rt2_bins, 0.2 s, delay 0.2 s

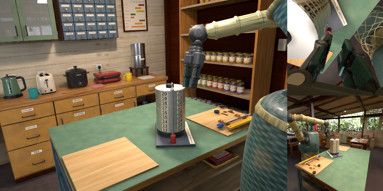R 599 -28 295, -7 24 -97, -95 -31 -1, 23. Camera -212 561 529, 88 -38 -27, -41 -91 -6

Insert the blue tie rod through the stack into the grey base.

0 130 97 109 146 132 124 202
